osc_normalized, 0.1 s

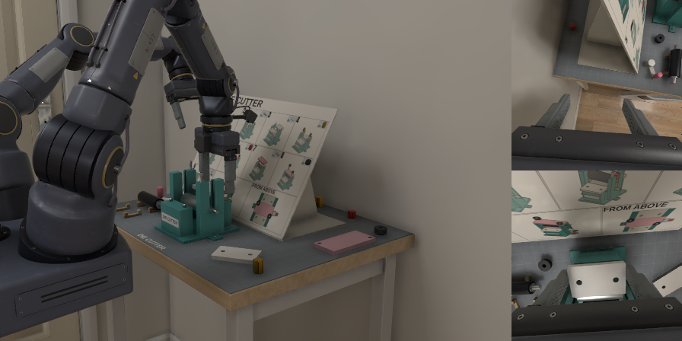R 446 -79 96, 0 0 -100, -10 -100 0, 85. L 645 255 174, -1 -43 -90, -100 2 0, 79. Base. Camera -352 -1029 422, 67 70 -23, 72 -69 1

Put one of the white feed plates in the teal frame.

[0.004, 0.005, -0.012, 0.000, 0.000, 0.000, -0.37, 0.000, 0.000, 0.000, 0.000, 0.000, 0.000, -0.44, 0.000, 0.000, 0.000]
